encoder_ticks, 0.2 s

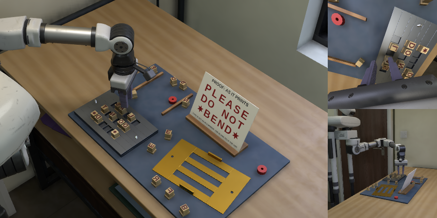R joints -62 97 94 115 84 84 17, 682 35 65, -1 -1 -100, -94 -35 1, 30. Torso joints 602. Base. Camera -46 -636 1036, 56 41 -72, 59 -81 0
1341,3154,3113,3360,3009,3000,2240,30,602,0,0,2048

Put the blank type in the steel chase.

1380,3155,3130,3237,3002,2993,2032,30,602,0,0,2048
